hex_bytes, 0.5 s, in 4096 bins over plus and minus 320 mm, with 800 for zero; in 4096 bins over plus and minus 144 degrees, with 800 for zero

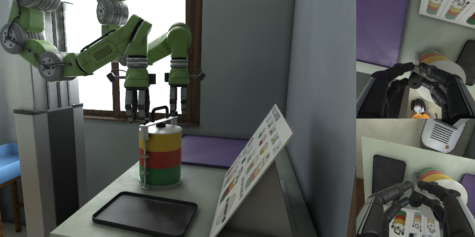R -118 156 811, 0 100 0, 6 0 100, 10, tips 19 -14 144, 18 11 143, -18 19 145, -18 -20 145. L 3 157 949, 0 100 1, -7 1 -100, 6, tips 18 13 144, 18 -10 143, -18 -21 146, -18 19 146. Base. Camera 384, 0 19 98, 100 -1 0

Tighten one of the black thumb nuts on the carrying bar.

7D17A1800800800502C368007DE80B80082980B80083080D8007CB8117CD7A37FD8007FC4FDC358008298088007CE80E8007C680F800834812800800800
